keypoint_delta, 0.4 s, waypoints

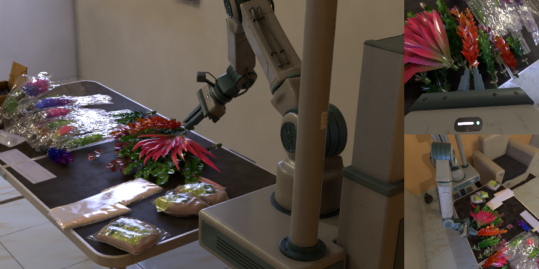R -33 716 1862, -68 73 11, -21 -34 92, 9. Camera 793, 0 37 93, 100 -1 0

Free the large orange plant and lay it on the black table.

R500428501498497507501503491
